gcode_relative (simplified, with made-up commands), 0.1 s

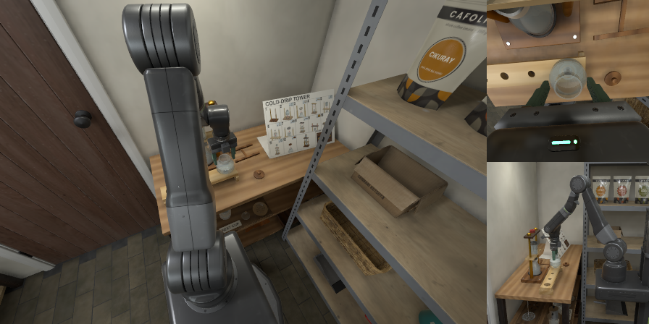R 464 -209 855, 0 0 -100, -1 -100 0, 74. Base. Camera -97 -35 1458, 62 -29 -73, -43 -90 0

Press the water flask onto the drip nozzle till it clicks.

G91 G1 X0.0 Y0.0 Z0.0 A0.0 B0.0 C0.0 S34.4
